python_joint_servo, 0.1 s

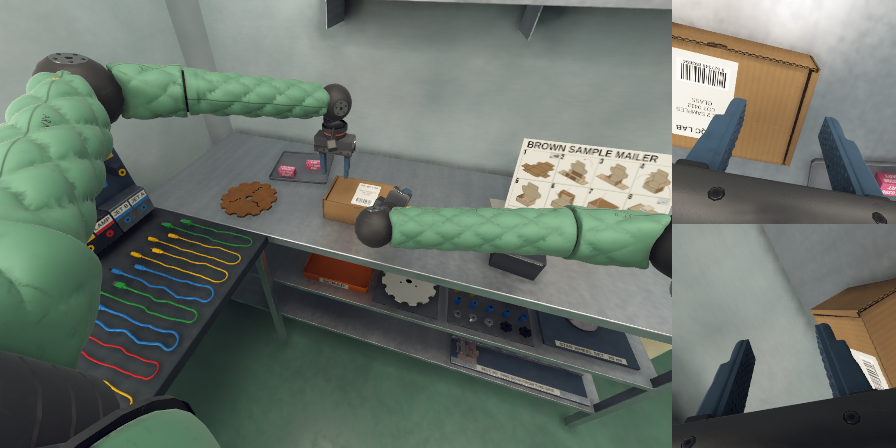R joints 80 21 -102 115 7 -102 27, 765 55 179, 93 -18 -33, -28 26 -92, 50. L joints 99 46 -108 96 95 -78 49, 836 273 184, 1 0 -100, -2 100 0, 60. Torso joints 664. Base. Camera 143 31 658, 69 24 -69, 33 -95 0
right.servo_j([1.397, 0.367, -1.774, 2.006, 0.117, -1.788, 0.469])
right.gripper.move(0.050)
left.servo_j([1.736, 0.806, -1.882, 1.668, 1.653, -1.358, 0.853])
left.gripper.move(0.060)
torso.move(0.664)
base.move(0.000, 0.000, 0.000)

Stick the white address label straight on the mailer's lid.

right.servo_j([1.398, 0.368, -1.773, 2.007, 0.118, -1.788, 0.469])
left.servo_j([1.772, 0.874, -1.881, 1.682, 1.667, -1.397, 0.796])
